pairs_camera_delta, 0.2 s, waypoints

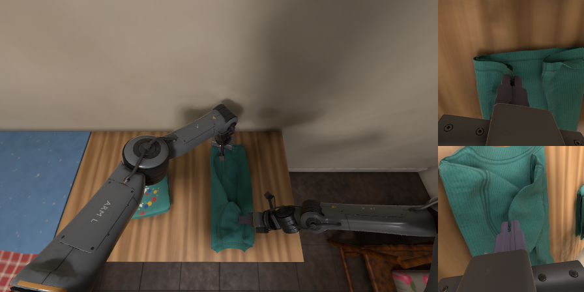R 99 309 711, -64 31 70, -77 -26 -58, 3. L 16 17 841, 0 38 93, 97 23 -9, 4. Base. Head 0 66. Camera 816, 0 -41 -91

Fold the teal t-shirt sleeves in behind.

R: position x=-4 y=-1 z=-3 rotation rx=+0.0 ry=+0.6 rz=-0.3 grip=-2 | L: position x=-2 y=-1 z=-1 rotation rx=+0.0 ry=-0.2 rz=-0.5 grip=-4 | base forward=+0 left=+0 turn_left=+0.0
